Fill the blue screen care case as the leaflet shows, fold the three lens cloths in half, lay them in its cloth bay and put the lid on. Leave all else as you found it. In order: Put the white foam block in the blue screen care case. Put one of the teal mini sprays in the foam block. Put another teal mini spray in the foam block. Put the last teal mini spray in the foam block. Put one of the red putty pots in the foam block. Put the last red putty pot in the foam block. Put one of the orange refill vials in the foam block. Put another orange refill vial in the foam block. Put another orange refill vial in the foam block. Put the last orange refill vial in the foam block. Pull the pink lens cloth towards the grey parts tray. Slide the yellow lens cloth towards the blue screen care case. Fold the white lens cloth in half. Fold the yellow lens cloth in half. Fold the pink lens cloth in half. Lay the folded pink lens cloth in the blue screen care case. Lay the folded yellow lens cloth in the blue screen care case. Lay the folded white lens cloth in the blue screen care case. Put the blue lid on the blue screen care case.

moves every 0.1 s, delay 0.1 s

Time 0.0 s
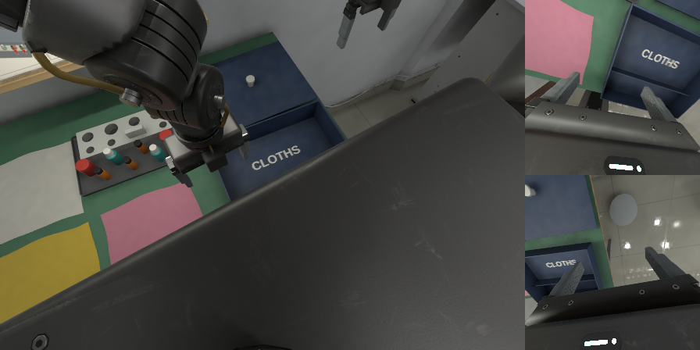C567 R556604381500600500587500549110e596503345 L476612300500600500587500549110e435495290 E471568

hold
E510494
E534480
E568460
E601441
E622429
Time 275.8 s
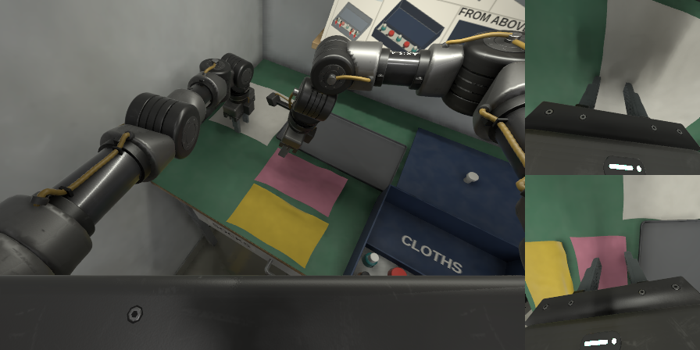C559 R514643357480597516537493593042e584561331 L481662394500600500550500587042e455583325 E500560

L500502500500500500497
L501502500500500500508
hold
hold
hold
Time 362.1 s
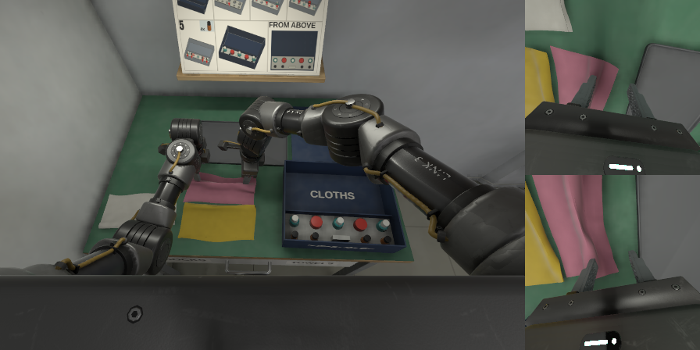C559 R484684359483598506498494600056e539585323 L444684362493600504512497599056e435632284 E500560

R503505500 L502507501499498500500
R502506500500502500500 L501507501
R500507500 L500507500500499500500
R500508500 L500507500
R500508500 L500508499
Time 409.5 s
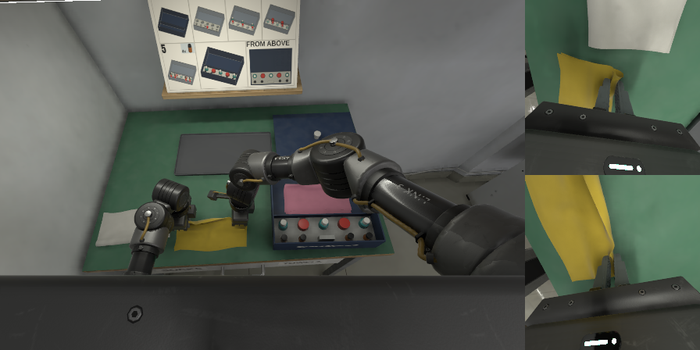C559 R476703325483598495493504600008e536599314 L433704322493600498498502600010e428642247 E500560

R500498500502500500500 L500497500
R500496500e501495504 L500495500501499501500
R500493501502500500500 L500493500502499501500
R500489501502500499500 L500489501503499500500
R500484501503500499500 L500484501504499500500
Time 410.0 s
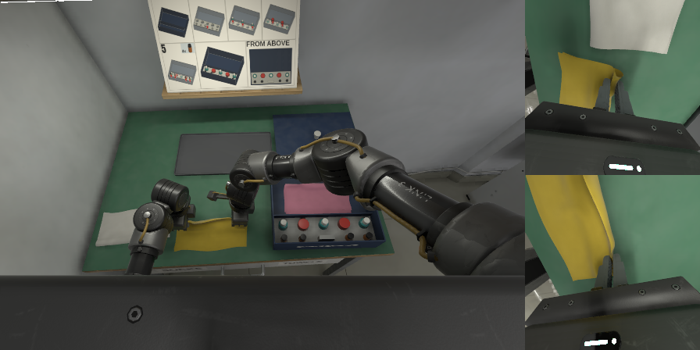C559 R476702325483598498493501600004e537598316 L433702322493600500497500600010e428642245 E500560

R500481501504500499495 L500480501505499500500
R500478502504500499500 L500478502506499500500
R500476504504500500500 L500476504507499500500
R500472507504500500500 L500473507508499500500e504500495
R501470509505500500500 L500470509509499500500e504500496
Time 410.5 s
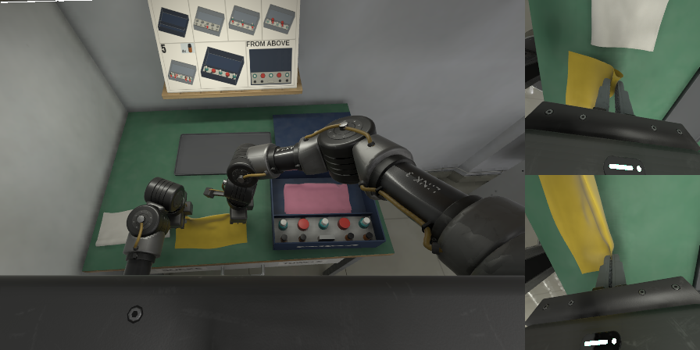C559 R476693326484599503493496600002e540593320 L433693323493599508495492600010e429643242 E500560

R500468510506500500500 L501468510510499500500e505500497
R501469509506500500500 L501469509509499500500e503500497
R500472508505500501500 L500472508508499500500
R501478506504500500500 L500478506506500500500
R500485505 L500484505505500500500
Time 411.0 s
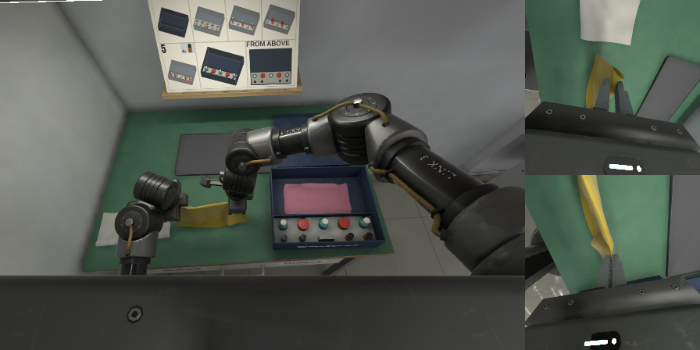C559 R476678330483598512493487599002e543584325 L433678327493597522493477597010e431643240 E500560

R500491503
L500497501
hold
hold
hold
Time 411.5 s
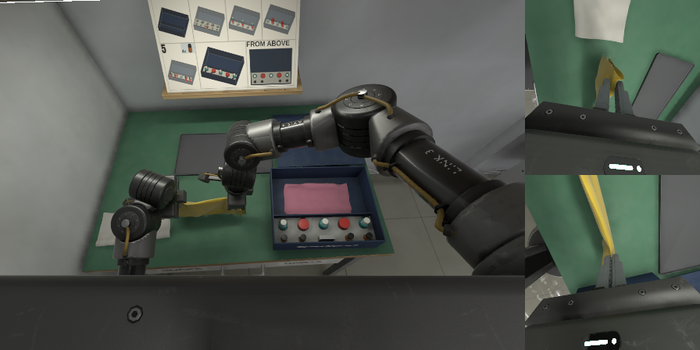C559 R476674331484598514493485599002e543581326 L434674328493596527493473596010e431643240 E500560

hold
hold
hold
hold
hold
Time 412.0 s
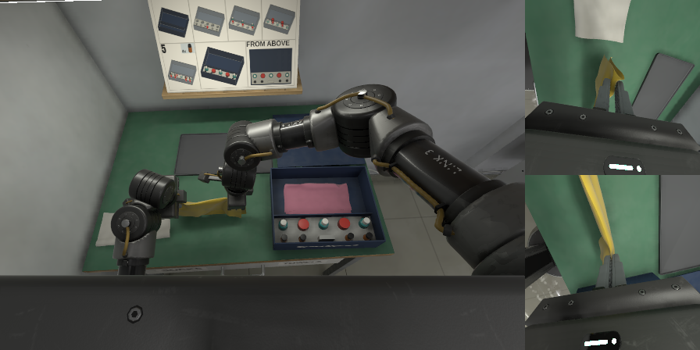C559 R476674331484598514493485599002e543581326 L434674328493596526493473596010e431643240 E500560

hold
hold
hold
hold
hold
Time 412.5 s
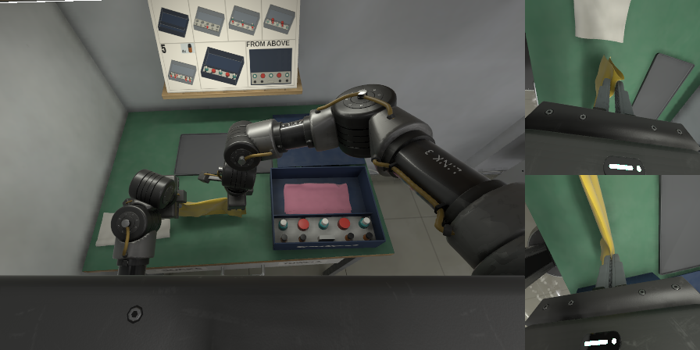C559 R476674331484598514493485599002e543581326 L434674328493596526493473596010e431643240 E500560

hold
hold
R502496503501499500500 L502495502502500500500
R504490506 L504490505503499500500
R507482511502499500500 L507483508504498500500
R509477514502498500500e509479509 L509477511505498500500
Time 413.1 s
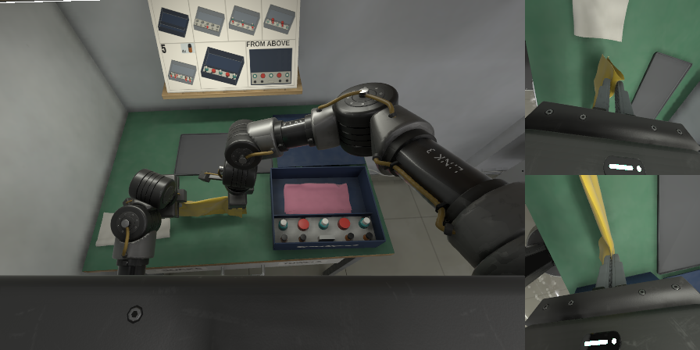C559 R477673332484598515492484598002e544580326 L434673329493596528493471596010e430643240 E500560

R510473518502497499500 L511472514506498500500
R513471520501497499500 L513470515507498500500
R517473521501497499500 L519474516506497499500
R524479522501496499500 L525479516505497499500
R531485523502496499500 L532484517503496499500
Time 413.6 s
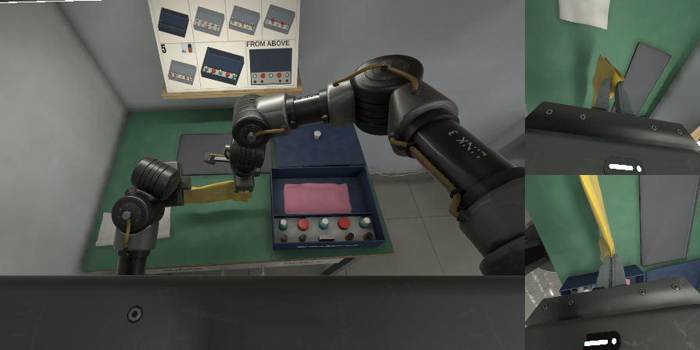C559 R482661340484597516488482598002e550570331 L440661335492593537489462592010e429642247 E500560

R536488524501496499500 L536488517502496499500
R538491524501496499500 L538490517502496498500
R537491524501496500500 L538491517502497498500e509494529
R537494521501496500500 L538494515502497498500e511494528
R537496519501496499500 L539496513501497498500
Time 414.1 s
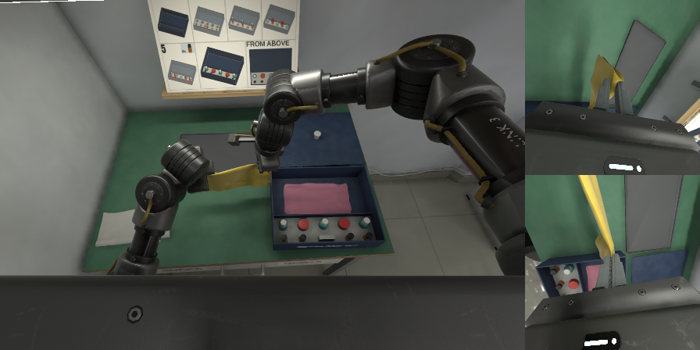C559 R498655351484597517482480596002e565564333 L456655343491591540483459589010e428640261 E500560

R538498518500495499500 L540499512500496498500
R538499518500496499500e528491498 L540499512500496498500
R538500519500496499500 L539500512500497498500e511489528
R537500518501496499500 L539499512500497498500e509488529
R533500516501496500500 L534499510499497498500e507488526
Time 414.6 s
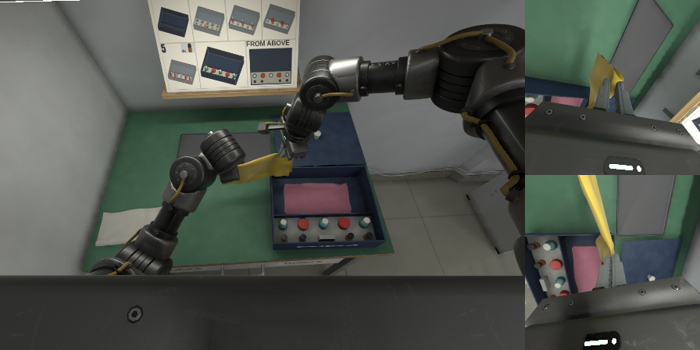C559 R516654360484597517475480595002e579560332 L475654349491591541476458588010e434636274 E500560

R529500513500497500500 L530500508e508490522
R521500510500498500500 L522500506500499499500e507492516
R515499507 L515500505500499499500e505494511
R508500503 L507500502e503496506
L503500500e502499502
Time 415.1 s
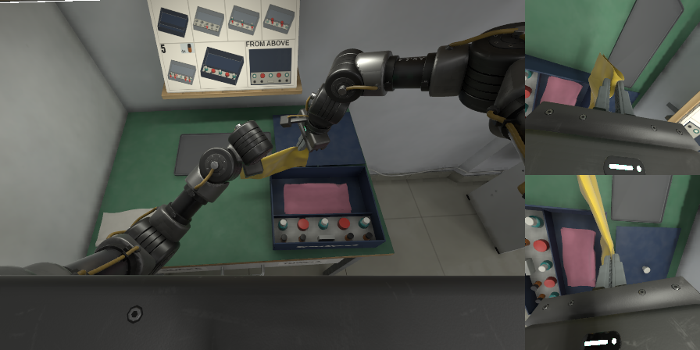C559 R528654366483597517470479593002e588558330 L487654353491591539472460587010e437632284 E500560

Le501500500
L500499500
hold
hold
B500500493
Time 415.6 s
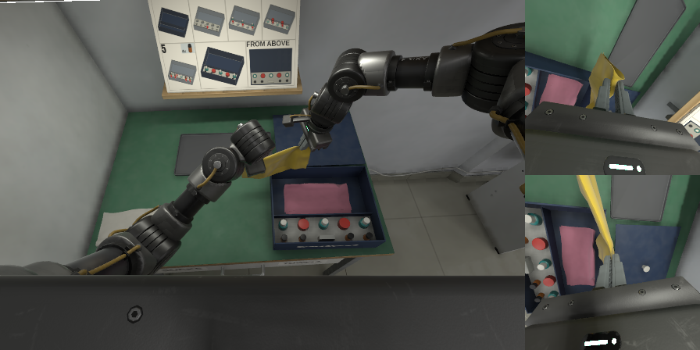C559 R529654366484597517470479593002e589558330 L488654353491592539472460587010e438631285 E500560

B500500477
R501500500 L501500500 B500500458
B500500443
R504500499 B500500436
R503500499 B500500435
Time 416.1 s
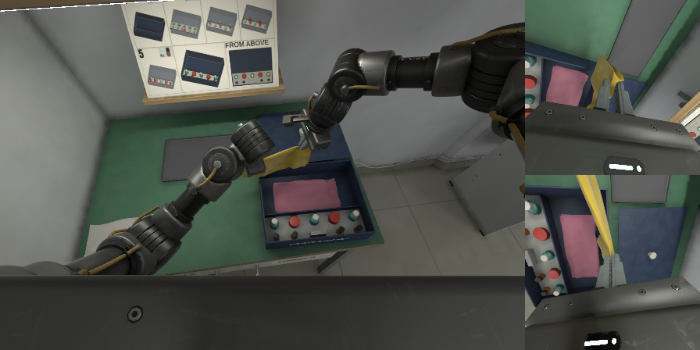C559 R529654366484597517470479593002e590558330 L489654353492592539472460587010e439631284 E500560

B500500441
B500500451
B500500469
R498500500 B500500487
R497500501 L498500500
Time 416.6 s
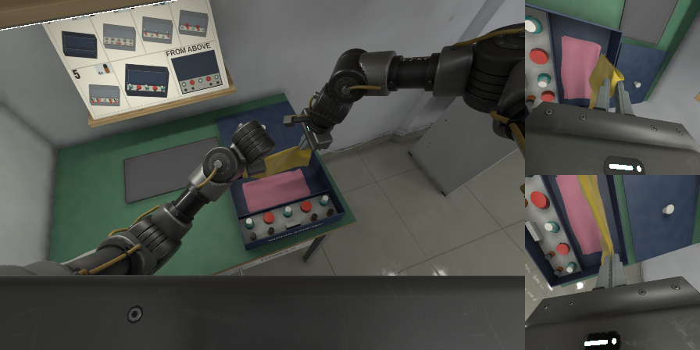C559 R529654366483597517470479593002e589558330 L488654353491592539472460587010e438631285 E500560

hold
hold
hold
hold
hold
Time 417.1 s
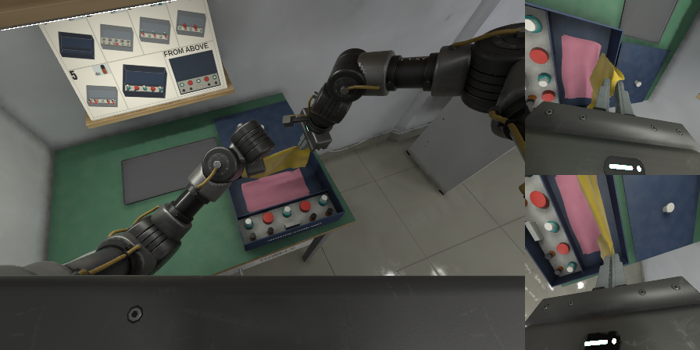C559 R529654366484597517470479593002e589558330 L488654353491592539472460587010e438631284 E500560

hold
hold
hold
hold
R501500499 L501500499
